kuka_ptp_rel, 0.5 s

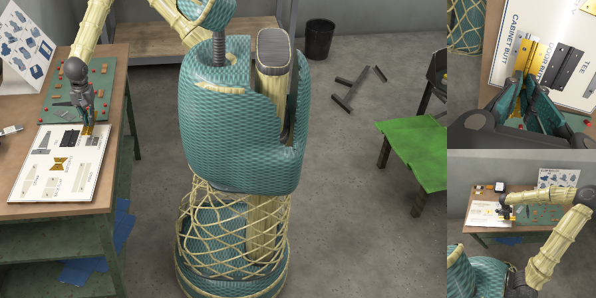R joints 133 28 50 124 -64 -59 -20, 571 -48 80, 0 -1 -100, 100 9 -1, 9. Torso joints 500. Base. Camera -41 1354 1208, 4 -74 -67, -100 -5 0

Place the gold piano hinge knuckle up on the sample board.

PTP_REL {A1 -2.62, A2 -13.81, A3 6.46, A4 -6.01, A5 4.10, A6 1.72, A7 8.54}
GRIP(5.7)
